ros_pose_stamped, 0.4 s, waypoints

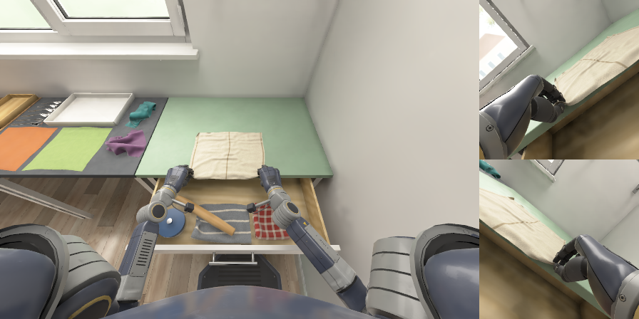R 456 -94 811, 54 10 -84, 82 14 55, 0, tips 15 45 122, 21 57 126, 4 56 125, -12 49 121, -28 53 109. L 457 219 811, 53 -10 -84, -83 15 -54, 0, tips 16 -45 122, 22 -57 126, 4 -55 124, -12 -56 121, -27 -53 110. Base. Head 0 54. Camera 104 0 1426, 58 0 -81, 0 -100 0
right_pose: {position: {x: 0.4562, y: -0.0938, z: 0.8113}, orientation: {x: 0.617, y: 0.733, z: 0.220, w: 0.182}}
right_gripper: {position: 0.0000}
right_thumb: {thumb_x: 0.0151, thumb_y: 0.0446, thumb_z: 0.1220}
right_index: {index_x: 0.0208, index_y: 0.0567, index_z: 0.1257}
right_middle: {middle_x: 0.0038, middle_y: 0.0559, middle_z: 0.1247}
right_ring: {ring_x: -0.0119, ring_y: 0.0486, ring_z: 0.1211}
right_little: {little_x: -0.0279, little_y: 0.0527, little_z: 0.1093}
left_pose: {position: {x: 0.4569, y: 0.2195, z: 0.8115}, orientation: {x: -0.615, y: 0.736, z: -0.219, w: 0.180}}
left_gripper: {position: 0.0000}
left_thumb: {thumb_x: 0.0160, thumb_y: -0.0455, thumb_z: 0.1215}
left_index: {index_x: 0.0217, index_y: -0.0569, index_z: 0.1256}
left_middle: {middle_x: 0.0040, middle_y: -0.0550, middle_z: 0.1242}
left_ring: {ring_x: -0.0125, ring_y: -0.0557, ring_z: 0.1208}
left_little: {little_x: -0.0273, little_y: -0.0532, little_z: 0.1095}
base: {forward: 0.0000, left: 0.0000, turn_left: 0.000}
head: {pan: 0.000, tilt: 0.948}

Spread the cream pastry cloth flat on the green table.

right_pose: {position: {x: 0.4532, y: -0.0946, z: 0.8099}, orientation: {x: 0.617, y: 0.733, z: 0.219, w: 0.182}}
right_thumb: {thumb_x: 0.0156, thumb_y: 0.0401, thumb_z: 0.1225}
right_index: {index_x: 0.0210, index_y: 0.0557, index_z: 0.1247}
right_middle: {middle_x: 0.0038, middle_y: 0.0584, middle_z: 0.1247}
right_ring: {ring_x: -0.0129, ring_y: 0.0572, ring_z: 0.1216}
right_little: {little_x: -0.0279, little_y: 0.0582, little_z: 0.1093}
left_pose: {position: {x: 0.4538, y: 0.2195, z: 0.8103}, orientation: {x: -0.615, y: 0.736, z: -0.219, w: 0.179}}
left_thumb: {thumb_x: 0.0155, thumb_y: -0.0400, thumb_z: 0.1220}
left_index: {index_x: 0.0207, index_y: -0.0560, index_z: 0.1241}
left_middle: {middle_x: 0.0040, middle_y: -0.0585, middle_z: 0.1247}
left_ring: {ring_x: -0.0125, ring_y: -0.0597, ring_z: 0.1213}
left_little: {little_x: -0.0273, little_y: -0.0583, little_z: 0.1095}
base: {forward: -0.0001, left: 0.0000, turn_left: 0.000}
